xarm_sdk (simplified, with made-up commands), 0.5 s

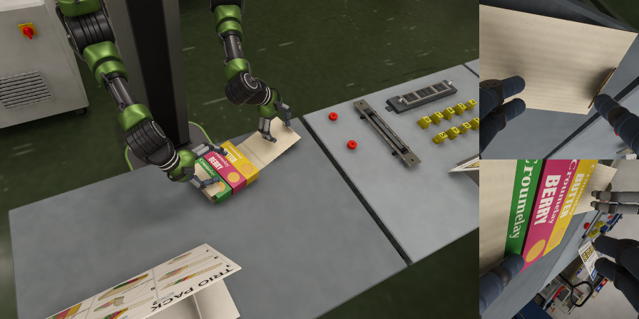R 547 -38 86, 11 88 -46, -51 45 74, 65, tips 0 -42 145, 12 40 146, -12 41 147. L 493 224 50, 35 27 -89, -26 95 19, 64, tips 0 42 145, 12 -39 146, -12 -39 146. Base. Camera 987 -288 857, -46 34 -82, 50 86 8
right.set_servo_cartesian([546.7, -37.5, 86.0, 121.8, 29.8, -170.2])
right.set_gripper_position(438)
right.move_thumb(0.0, -41.7, 145.3)
right.move_index(11.5, 40.2, 146.3)
right.move_middle(-11.5, 40.7, 146.6)
left.set_servo_cartesian([493.3, 224.2, 49.6, 168.2, 24.0, -169.8])
left.set_gripper_position(430)
left.move_thumb(0.0, 41.8, 145.4)
left.move_index(11.5, -39.3, 146.3)
left.move_middle(-11.5, -38.9, 146.4)
base.move(0.0, 0.0, 0.0)

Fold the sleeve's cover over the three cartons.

right.set_servo_cartesian([538.6, -31.1, 96.8, 121.8, 29.2, -170.2])
right.set_gripper_position(544)
right.move_thumb(0.0, -57.2, 144.4)
right.move_index(11.5, 39.9, 146.0)
right.move_middle(-11.5, 40.9, 146.6)
left.set_servo_cartesian([477.4, 264.9, 49.4, 195.0, 24.0, -169.7])
left.set_gripper_position(442)
left.move_thumb(0.0, 41.8, 145.8)
left.move_index(11.5, -40.6, 146.4)
left.move_middle(-11.5, -40.2, 146.4)
base.move(0.0, -0.1, 0.0)
